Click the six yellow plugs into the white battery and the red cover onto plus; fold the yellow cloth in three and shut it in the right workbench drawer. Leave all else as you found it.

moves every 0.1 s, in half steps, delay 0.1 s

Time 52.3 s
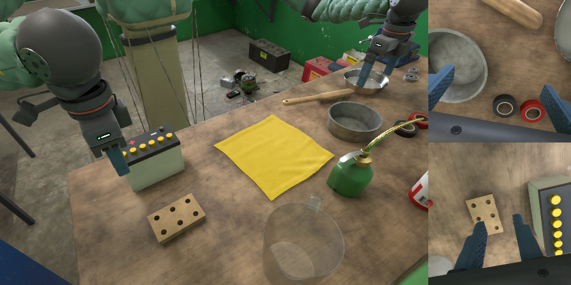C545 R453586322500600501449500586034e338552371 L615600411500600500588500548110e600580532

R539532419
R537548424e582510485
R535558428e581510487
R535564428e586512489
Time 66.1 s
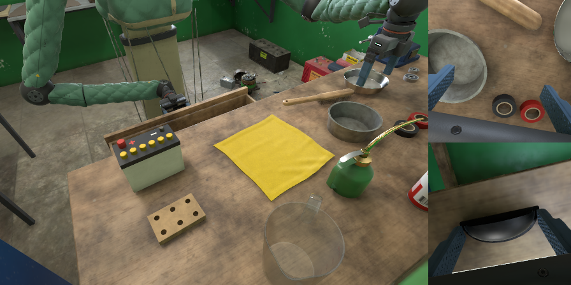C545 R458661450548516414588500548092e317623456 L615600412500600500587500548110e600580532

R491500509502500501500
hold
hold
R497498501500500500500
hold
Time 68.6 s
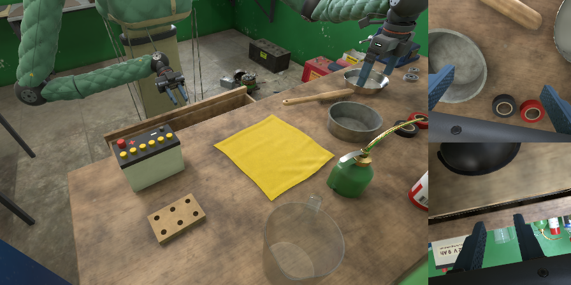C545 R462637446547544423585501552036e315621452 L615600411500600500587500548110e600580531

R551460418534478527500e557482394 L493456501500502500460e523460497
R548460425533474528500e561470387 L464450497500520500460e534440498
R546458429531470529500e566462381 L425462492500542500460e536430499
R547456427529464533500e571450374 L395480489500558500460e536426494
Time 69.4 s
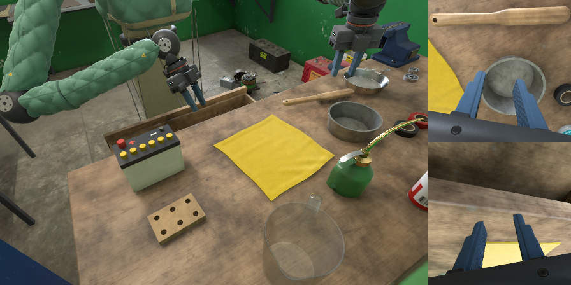C545 R484621412539588473548505587036e340605406 L585594408501600500600499491036e609563530

R548466429508432535500 L377528485499570502500
R544470432505430533500 L374532486500570500500
R542474431501428531500 L374534486500570500500
R544482428498426532500 L382540488500566500500
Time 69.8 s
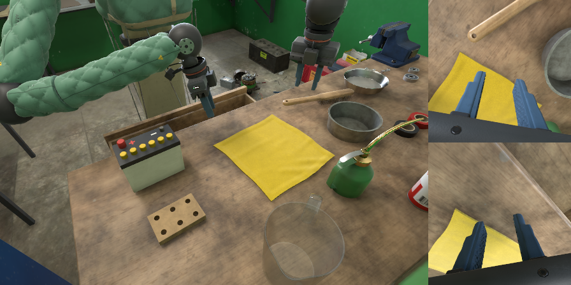C545 R494614397523597494499507600036e357589386 L559601405501600500582500443036e605567522

R543496425499428530500 L401550490500556500500
R542506431499436526500 L433556493499538502500
R534514445498452519500 L468554498499516502500
R519512467499472513500 L492536503
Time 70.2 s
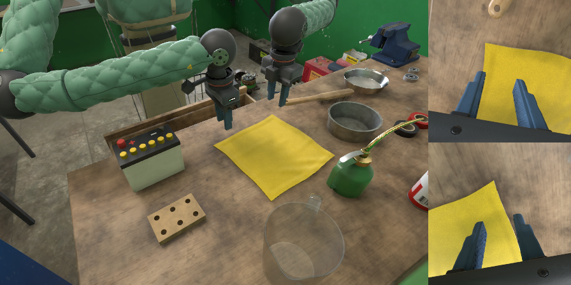C545 R503615381504600501451501587036e374575374 L542612403500600500557500418036e600573514

R506504487497488505500 L498514504
hold
hold
hold
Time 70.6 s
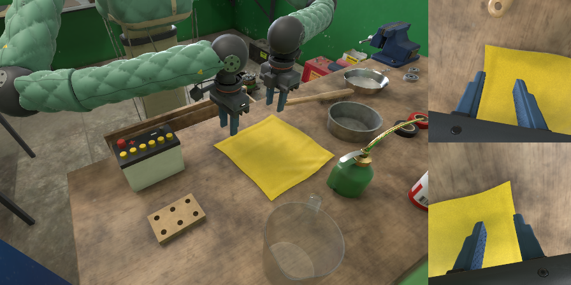C545 R505616378500600500443500582036e379573373 L542616403500600500557500418036e599575515

hold
hold
L496496500
L496494500
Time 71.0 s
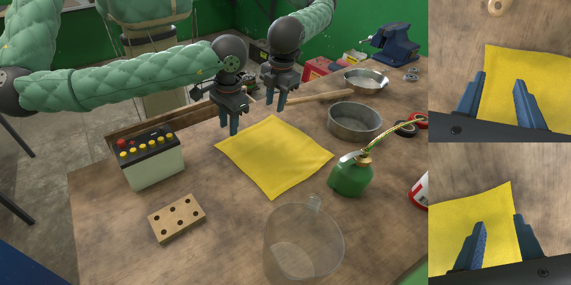C545 R505616378500600500443500582036e379573373 L542616403500600500557500418036e599575515

hold
hold
R497500501 L497500503
R495520506 L493520506
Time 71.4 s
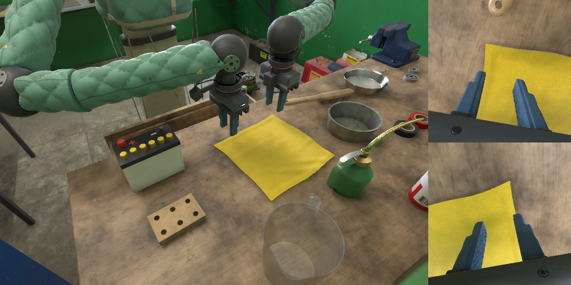C545 R505616378500600500443500582036e379573373 L541616403500600500557500418036e599575515

R492540512501498498500 L489540510500498500500
R492552514 L486552511
R492552512500498500500 L489552510500498500500
R494544508500498500500 L492546507
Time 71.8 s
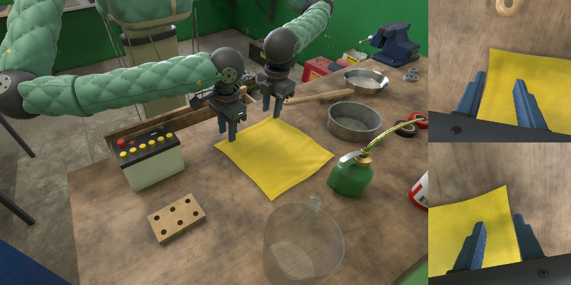C545 R504625380500600500442500582036e378576375 L540625405500600500558500418036e598578517

R497534503500498500491 L497534503501500498490
R498520499 L499520497
R503506495500500500482 L501504494500500500485
R503504493 L503502495
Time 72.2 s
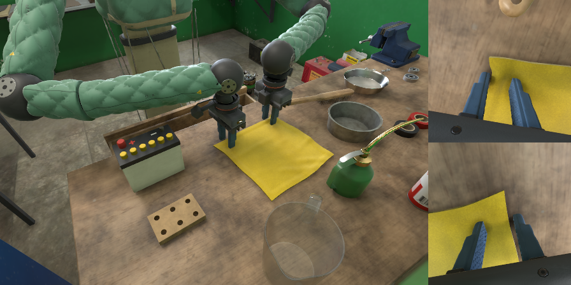C545 R504631381500600500441500581035e377579376 L539631405500600500558500419026e596581517

R503502493500500500474 L503502495500500500491
R503502493 L505500494
R503502493500500500465 L505500494500500500495
R504502495 L504502495500500500495
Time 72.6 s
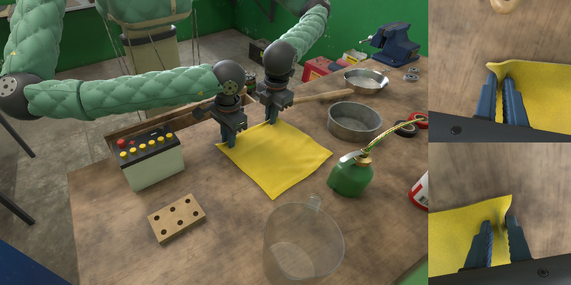C545 R505631379500600500441500581009e378579376 L540631403500600500558500419005e596581517

R503504495 L502502496
L502504496
R499506497 L503504499
L502502501500498500490
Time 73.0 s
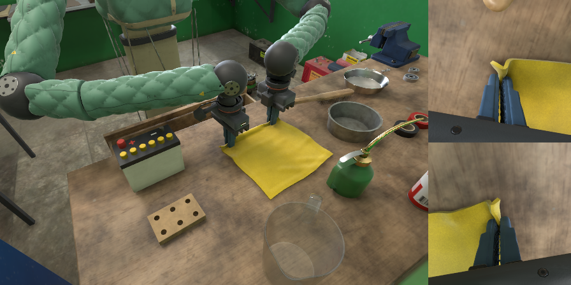C545 R506631378500600500442500581004e379578376 L541631402500600500558500419004e596580516

R497502501 L499500502
R491494509 L493492510
R482488520 L486486522
R473488536 L475488535
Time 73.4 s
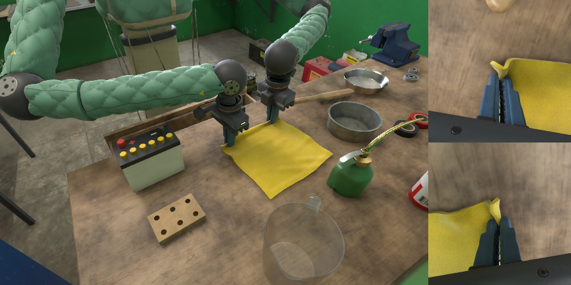C545 R505630379500600500442500581004e379578376 L540630403500600500559500419004e596580516

R467492544 L467490544e503500512
R468494540 L468494540
R479494528 L479496528
R490494513 L490494513
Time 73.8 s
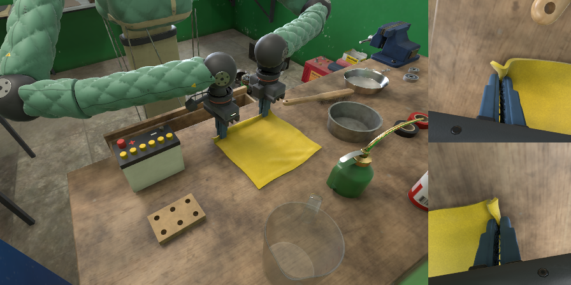C545 R499629387500600500442501581004e374579377 L535629411500600500559500419004e597580520

R498492499 L501490498
R504480491 L506480492
R507472490 L507472490
R503476493 L503476495
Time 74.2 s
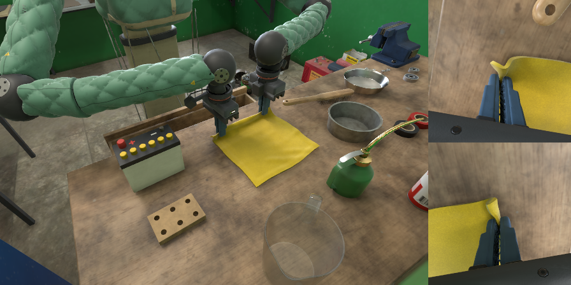C545 R500626386500600500442500581004e374579377 L535626411500600500559500419004e598580520

hold
L497496501
hold
hold
